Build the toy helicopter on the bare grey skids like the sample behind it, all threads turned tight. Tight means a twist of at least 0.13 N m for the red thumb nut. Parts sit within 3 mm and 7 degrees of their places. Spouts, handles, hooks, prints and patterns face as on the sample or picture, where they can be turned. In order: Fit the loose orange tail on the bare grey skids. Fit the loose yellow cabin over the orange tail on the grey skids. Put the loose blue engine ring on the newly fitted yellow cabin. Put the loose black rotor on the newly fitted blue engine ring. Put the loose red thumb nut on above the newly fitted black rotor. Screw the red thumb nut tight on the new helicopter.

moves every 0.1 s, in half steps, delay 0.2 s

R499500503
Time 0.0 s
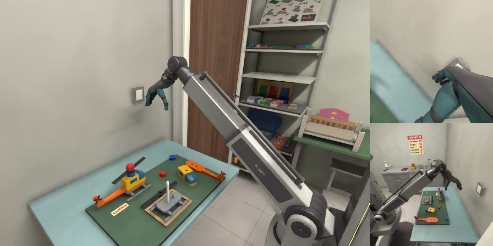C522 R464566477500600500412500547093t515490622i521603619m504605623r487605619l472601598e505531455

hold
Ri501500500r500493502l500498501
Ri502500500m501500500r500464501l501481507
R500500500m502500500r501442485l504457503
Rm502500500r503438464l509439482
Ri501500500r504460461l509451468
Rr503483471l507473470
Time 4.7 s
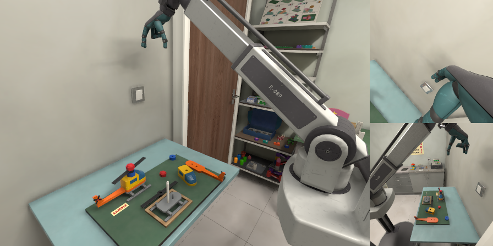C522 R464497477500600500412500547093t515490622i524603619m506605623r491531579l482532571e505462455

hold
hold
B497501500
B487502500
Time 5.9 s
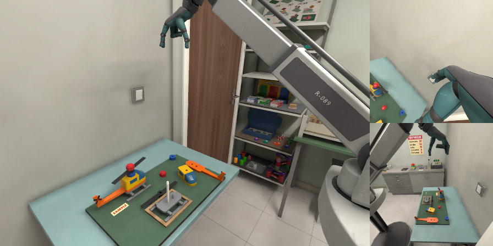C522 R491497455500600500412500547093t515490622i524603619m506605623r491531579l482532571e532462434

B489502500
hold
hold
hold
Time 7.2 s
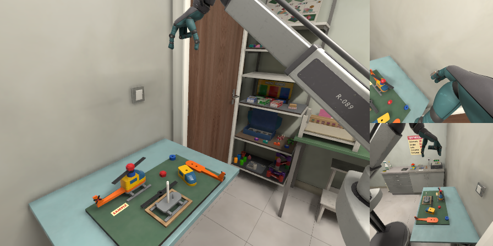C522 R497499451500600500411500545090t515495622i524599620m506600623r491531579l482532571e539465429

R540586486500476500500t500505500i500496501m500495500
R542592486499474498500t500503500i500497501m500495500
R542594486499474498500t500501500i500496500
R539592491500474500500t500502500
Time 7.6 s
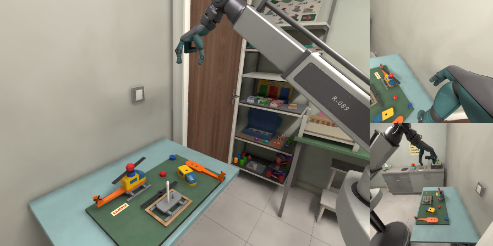C522 R505516448500600501405500530069t515506622i524591623m506589623r491531579l482532571e549482429

R535592492500474500500i500498500m500498500r500500499
R532592495499474498500t500514499i499494501m500493499r500499496l501500498
R528592497499474498500t500501500i500500501m501500500r500500499l501500500
R525592500497474499500m500502500l500500501
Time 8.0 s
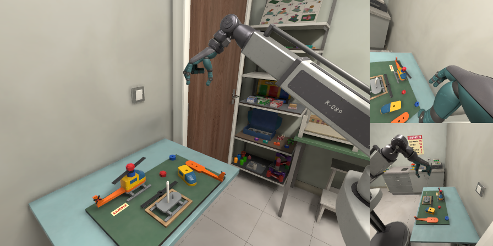C522 R513536446500600501401500511064t515508622i524587623m506586623r491531578l482532570e557500431

R520590504499476498500
R517592507500476500500m500502500
R514592510500474500500
R508592512500474500500
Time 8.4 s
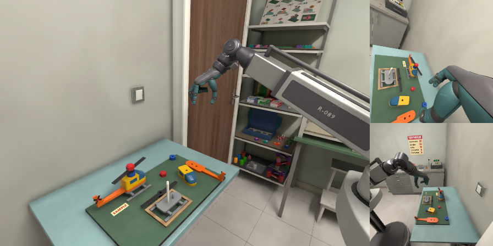C522 R519556445501600501400501492062t515509622i524586623m506587623r491531578l481532570e561517434

R504592518499474498500
R501592521499474498500
R497592522500474500500
R492592526500474500500
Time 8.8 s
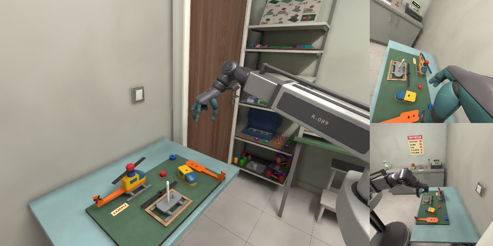C522 R521576448501600500404501473063t515509622i524586623m506587623r491532578l481532571e561533442

R489592529500474500500
R486592532502476499500
R482590534502476499500
R479590537500474500500
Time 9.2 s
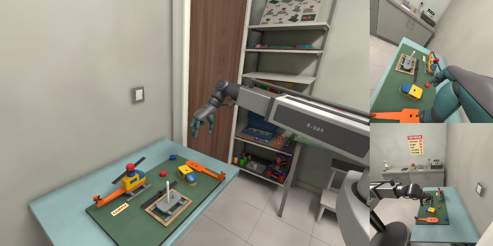C522 R519595454500600500411500455063t515509622i524587623m506587623r491532578l481532571e556549451

R477590538500474500500
R476592540500474500500
R476590540502476499500
R477580538502478499500
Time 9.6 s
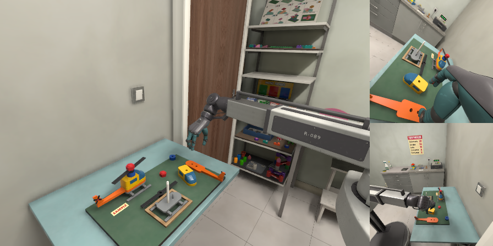C522 R515615461500600500421500438063t515509622i524587623m506587623r491532578l481532571e548566463

R479568531500480500500
R486544520500488500500
R493522511500494500500
R497508503
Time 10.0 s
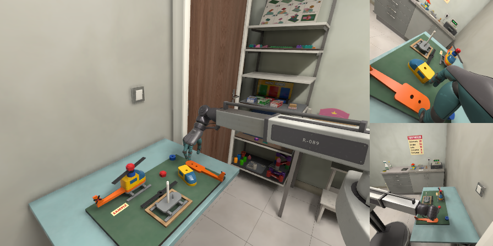C522 R510631469500600500432500427063t515509622i524587623m506587623r491532578l481532571e540579472

hold
hold
hold
hold
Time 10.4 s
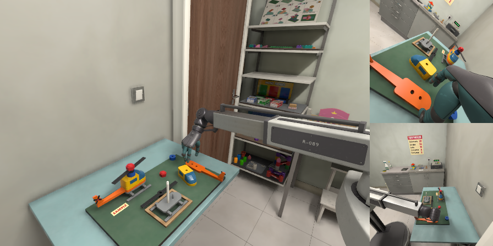C522 R509633469500600500433500426063t515509622i524587623m506587623r491532578l481532571e540580473

R500502500
R502506499
R502510499501500502500
R500512500
R500512500
R500512500
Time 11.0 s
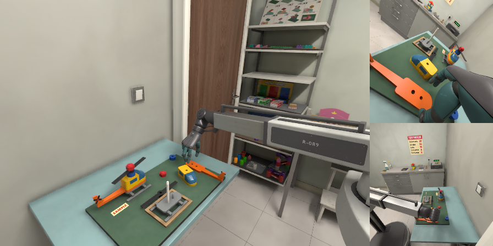C522 R510635469500600501433500426063t515509622i524587623m506587623r491532578l481532571e541581472

R500512500
R500512500
R500512500
R498512501
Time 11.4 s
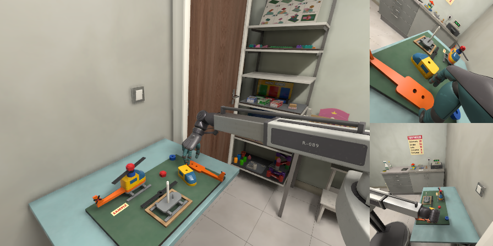C522 R510637469499600501433500426063t515509622i524587623m506587623r491532578l481532571e541583472

R498512501
R500512500
R500510500
R500510500
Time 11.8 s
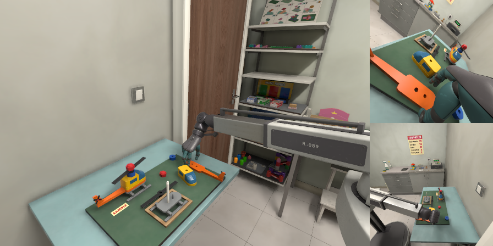C522 R510640469500600501433500426063t515509622i524587623m506587623r491532578l481532571e541586472

R498512501
R498512501
R500512500
R500512500
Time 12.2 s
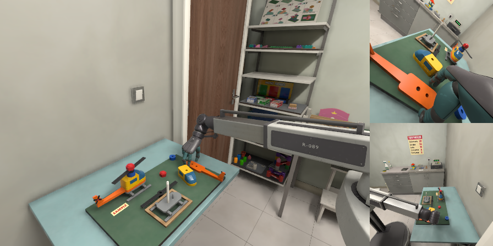C522 R510642469499600501433500426063t515509622i524587623m506587623r491532578l481532571e540588472

R501510502
R500500500
hold
R498500501
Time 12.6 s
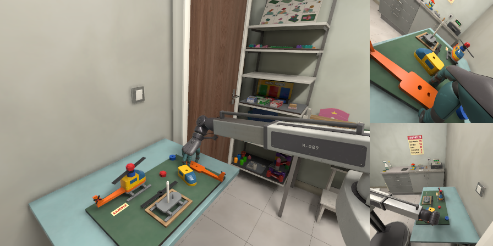C522 R510644469499600500433500426063t515509622i524587623m506587623r491532578l481532571e541589472

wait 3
Rt500501500i500503499m500499500
Rt500505500i500500499m500496500
Ri500499500m500495500
Ri500496500m500495500
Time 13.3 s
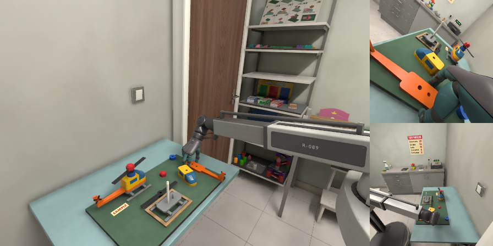C522 R510644469499600501433500426064t515509622i524588623m507587623r491532578l481532571e541589472

Ri500494500m500495500
Rt500497500m500495500
Ri500496500m500495500
Ri500495500m500495500
